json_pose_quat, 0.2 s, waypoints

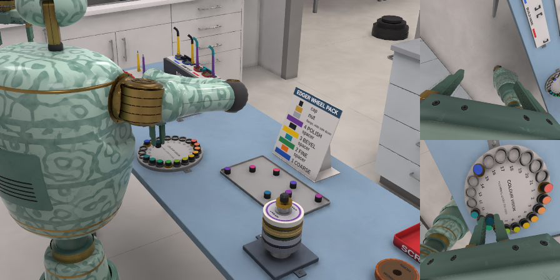R 384 -77 78, -1 -1 -100, 79 -62 0, 19. L 394 483 336, 0 0 -100, 23 -97 0, 110. Base. Camera -941 -879 911, 80 37 -47, 42 -91 0
{"right": {"position": [0.384, -0.077, 0.078], "rotation": [0.001, 0.899, 0.438, -0.004], "gripper": 0.019}, "left": {"position": [0.394, 0.483, 0.336], "rotation": [0.000, -0.993, -0.116, 0.001], "gripper": 0.110}, "base": [0.000, 0.000, 0.000]}

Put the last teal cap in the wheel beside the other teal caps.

{"right": {"position": [0.372, -0.040, 0.066], "rotation": [-0.003, 0.881, 0.473, 0.000], "gripper": 0.000}, "left": {"rotation": [0.000, -0.993, -0.116, 0.000]}}
